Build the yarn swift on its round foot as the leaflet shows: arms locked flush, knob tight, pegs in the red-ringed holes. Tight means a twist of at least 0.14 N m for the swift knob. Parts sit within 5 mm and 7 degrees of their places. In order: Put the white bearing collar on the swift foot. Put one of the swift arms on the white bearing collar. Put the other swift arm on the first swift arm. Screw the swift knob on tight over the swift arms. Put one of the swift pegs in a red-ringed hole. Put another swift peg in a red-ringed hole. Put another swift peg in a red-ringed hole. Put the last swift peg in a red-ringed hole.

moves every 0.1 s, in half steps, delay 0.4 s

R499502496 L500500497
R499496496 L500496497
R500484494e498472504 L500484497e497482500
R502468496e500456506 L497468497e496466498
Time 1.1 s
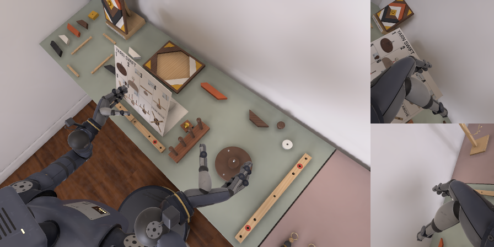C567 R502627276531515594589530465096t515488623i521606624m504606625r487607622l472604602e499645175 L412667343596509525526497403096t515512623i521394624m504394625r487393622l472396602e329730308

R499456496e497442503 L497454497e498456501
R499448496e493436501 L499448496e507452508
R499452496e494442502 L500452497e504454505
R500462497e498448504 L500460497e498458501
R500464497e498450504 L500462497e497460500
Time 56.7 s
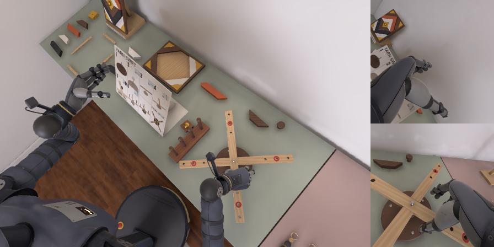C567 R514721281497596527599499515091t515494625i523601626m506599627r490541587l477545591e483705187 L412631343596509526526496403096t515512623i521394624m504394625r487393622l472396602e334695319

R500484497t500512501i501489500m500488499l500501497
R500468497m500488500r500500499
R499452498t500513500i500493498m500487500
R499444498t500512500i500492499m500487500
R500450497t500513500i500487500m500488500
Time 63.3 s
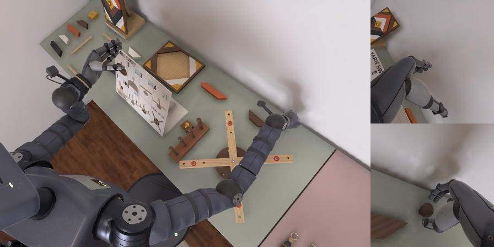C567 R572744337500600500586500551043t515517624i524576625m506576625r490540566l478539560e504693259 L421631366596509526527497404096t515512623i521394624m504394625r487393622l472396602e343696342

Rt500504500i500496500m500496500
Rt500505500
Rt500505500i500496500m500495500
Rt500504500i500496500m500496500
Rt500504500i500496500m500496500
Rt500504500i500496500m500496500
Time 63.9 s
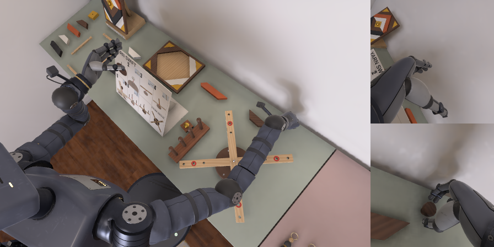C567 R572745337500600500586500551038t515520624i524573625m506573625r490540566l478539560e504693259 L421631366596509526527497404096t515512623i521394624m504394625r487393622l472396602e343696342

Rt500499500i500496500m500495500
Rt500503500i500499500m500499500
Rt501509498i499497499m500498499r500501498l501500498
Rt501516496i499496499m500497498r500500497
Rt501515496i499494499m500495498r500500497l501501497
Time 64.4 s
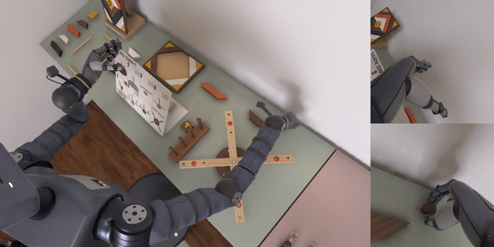C567 R572745337500600500586500551030t515523625i524568625m506568625r490540566l478539560e504693259 L421631366596509526527497404096t515512623i521394624m504394625r487393622l472396602e343696342

Rt501514497i499492499m500493498r500500497
Ri499491498m500492498r500500497l501500498
Rr500500497l500500498
Ri499492498r500500497l500500498
R499498498
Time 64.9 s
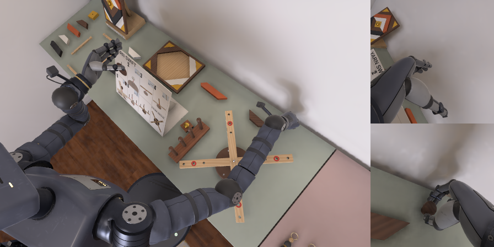C567 R572745337500600500586500551028t515526624i524569626m506569625r490540562l479540557e504693259 L421631366596509526527497404096t515512623i521394624m504394625r487393622l472396602e343696342

R499482498i499493498r500501497l500501498
R500462500
R497448500
R488446495r499501499l500501498
R466444484
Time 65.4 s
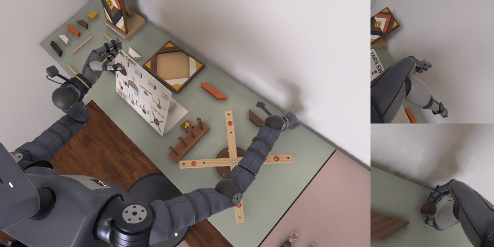C567 R572744337500600500586500551028t515525624i524568625m506568625r490540559l479540554e504693258 L421631366596509526527497404096t515512623i521394624m504394625r487393622l472396602e343696342

R449440477
R453430479r500501499
R475418490e517478483
R511420507
R541430520
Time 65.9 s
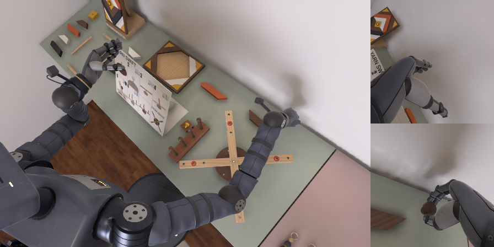C567 R566729334500600500586500551028t515525624i524568625m506568625r490542557l478542551e507693251 L421631366596509526527497404096t515512623i521394624m504394625r487393622l472396602e343696342

R548448522
R540464516
R521482509
hold
R500498500
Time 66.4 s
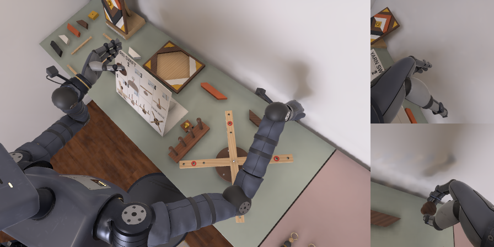C567 R569710336500600500586500551028t515525624i524568625m506568625r490542556l478542551e510684256 L421631367596509526527497404096t515512623i521394624m504394625r487393622l472396602e343696342

hold
hold
hold
B498500496
B491500483
R500498497 B482501464
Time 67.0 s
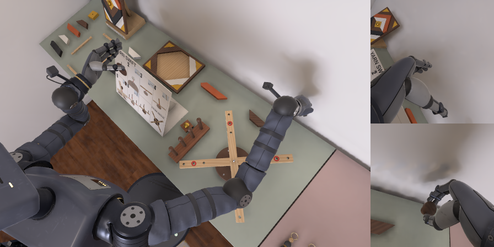C567 R572708337500600500586500551028t515525624i524568625m506568625r490542556l478542551e511682258 L421631366596509526527497404096t515512623i521394624m504394625r487393622l472396602e343696342

R501496489 L502496490 B473501446
B467502435
R500498492 B465503430
B467503432
B472502444
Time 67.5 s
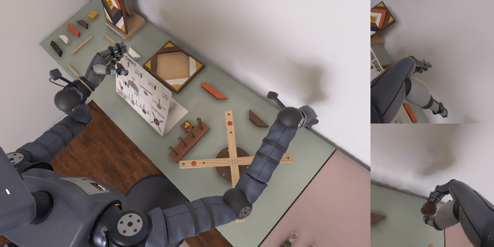C567 R577708314500600499590500543028t515525624i524568625m506568625r490542556l478542551e509682241 L429631357598509518518496402096t515512623i521394624m504394625r487393622l472396602e349696339

B479502460
R492496497 B488501477
R497502508 L497504508 B491501499
R501508514 L502508513 B482500522
B467500540
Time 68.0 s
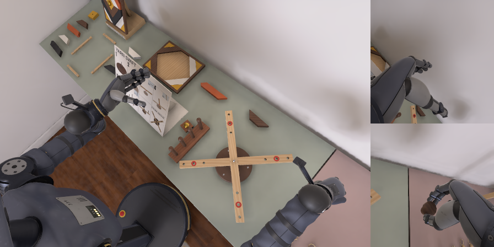C567 R582707255500600501597500523028t515525624i524568625m506568625r490542556l478542551e499682196 L446630328600509497497497400096t515512623i521394624m504394625r487393622l472396602e365695329

R486490493 L482494488 B457499548
R483484483502500497500 L476490478 B456499548
B463499540
B477500523
R514520512 L521512518
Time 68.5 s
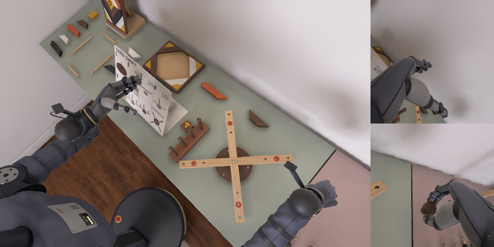C567 R571709265499600499595501531028t515525624i524568625m506568625r490542556l478542551e493683196 L430632326599510505505496400096t515512623i521394624m504394625r487393622l472396602e348695317

R522526511
L533510505
hold
hold
hold
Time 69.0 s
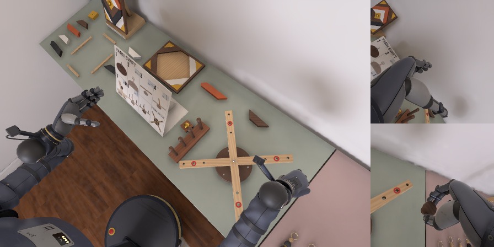C567 R557706271501600500592499539028t515525624i524568625m506568625r490542556l478542551e487682199 L411631321599508513513496401096t515512623i521394624m504394625r487393622l472396602e335695306

hold
hold
hold
hold
R479504503500494500500 L501500493
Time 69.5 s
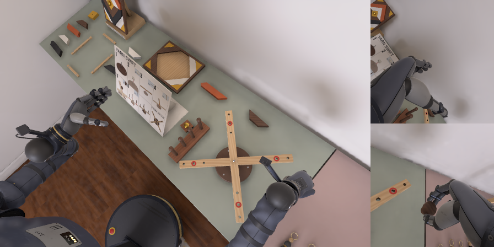C567 R558707270501600500592499538028t515525624i524568625m506568625r490542556l478542551e488683198 L413631320599508513513496401096t515512623i521394624m504394625r487393622l472396602e334696307

R449502516500486500500
R429506525500480500500
R422514530500476500500
R421520532501474501500
R418520532501474501500
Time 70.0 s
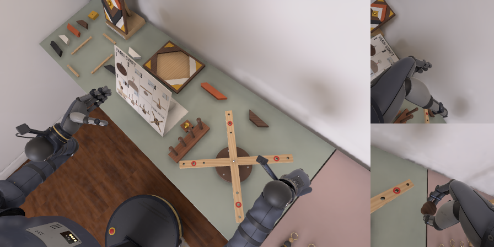C567 R555708271500600500590500543028t515525624i524568625m506568625r490542556l478542551e487684197 L414631320599509513513497401096t515512623i521394624m504394625r487393622l472396602e334696307

R415516532499474501500
R417514530499476501500
R432512525501480501500
R453512517501484501500
R475508507
